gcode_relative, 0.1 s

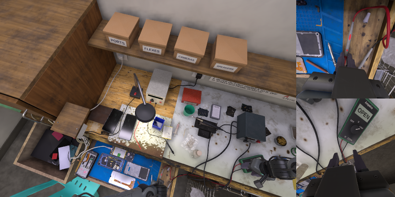R 128 -537 901, -5 3 -100, -68 -73 1, 46. L 84 -51 733, 3 -2 -100, -52 -86 0, 11. Base. Head -6 66. Camera 219 -6 1749, 41 -4 -91, -10 -99 0

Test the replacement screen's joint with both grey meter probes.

T1 G91 G1 X7.0 Y-21.3 Z0.3 A-0.3 B-1.1 C-1.3 S46.1
T2 G91 G1 X0.0 Y0.0 Z0.0 A0.0 B0.0 C0.0 S0.2
